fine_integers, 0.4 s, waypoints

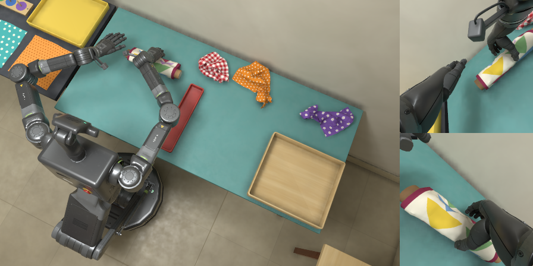R 678 22 53, 0 0 -100, 100 7 0, 76, tips 15 1 125, 21 93 126, 4 92 125, -13 93 122, -28 94 107. L 602 202 116, 22 -4 -98, -96 18 -22, 29, tips 56 -104 74, 27 -143 97, 4 -153 102, -18 -145 98, -40 -122 85. Base. Camera -1 -554 1626, 26 11 -96, 42 -91 1
67811,2223,5254,21410,22973,-52,7610,1506,142,12468,2084,9278,12587,376,9227,12537,-1265,9276,12192,-2754,9430,10714,60188,20205,11564,-19118,22944,-2569,2911,5558,-10416,7413,2663,-14336,9677,407,-15318,10193,-1780,-14471,9774,-3999,-12240,8514,0,0,0

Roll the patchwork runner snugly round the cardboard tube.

67820,2198,6570,21406,22975,-54,7852,1502,-10,12467,2080,9303,12584,376,9290,12537,-1267,9417,12194,-2755,9541,10709,62407,17942,10771,-18690,22597,-3394,2929,5474,-10395,7418,2656,-14334,9681,400,-15330,10179,-1757,-14372,9829,-3997,-12254,8597,8,-2,4
